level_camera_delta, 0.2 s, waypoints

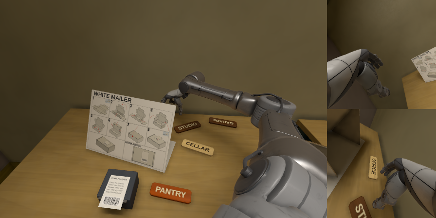R 48 543 730, 0 100 -3, -84 1 55, 89, tips 10 -1 133, 26 104 135, 6 104 135, -11 44 72. L -558 181 39, -2 73 69, 3 69 -73, 75, tips 11 -6 134, 25 -96 135, 7 -96 135, -11 -97 131. Base. Head -42 36. Camera 649, 0 59 81, 100 0 0

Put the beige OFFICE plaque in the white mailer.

R488536499498503494501t500500500i500499501m500500500r500500500 L500500500500500500501t500500500i500500500m500500500r500500500 B500500500
